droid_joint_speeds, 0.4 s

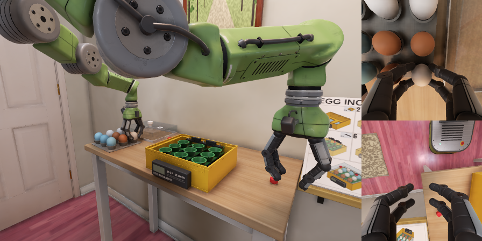R joints 24 -32 67 63 139 121 25, 396 -337 126, 0 0 -100, 0 100 0, 31, tips 18 -24 147, 18 23 147, -18 24 147, -18 -24 147. L joints 27 -3 56 25 152 93 -52, 473 401 42, 0 1 -100, 100 5 0, 25, tips 18 21 146, 18 -21 146, -18 -20 147, -18 20 146. Torso joints 845. Base. Camera -21 -409 320, 71 67 -21, 69 -73 0

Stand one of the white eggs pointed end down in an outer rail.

[0.00, 0.00, 0.00, 0.00, 0.00, 0.00, 0.00, 0.75, 0.000, 0.000, 0.000, 0.000, 0.000, 0.000, 0.000, 0.000, 0.000, 0.000, 0.000, 0.000, -0.01, -0.16, 0.28, 0.07, -0.11, 0.25, -0.12, 0.93, 0.000, -0.002, -0.001, 0.000, 0.001, -0.002, 0.000, 0.002, -0.002, 0.000, -0.002, 0.001, 0.000, 0.000, 0.000, 0.000]
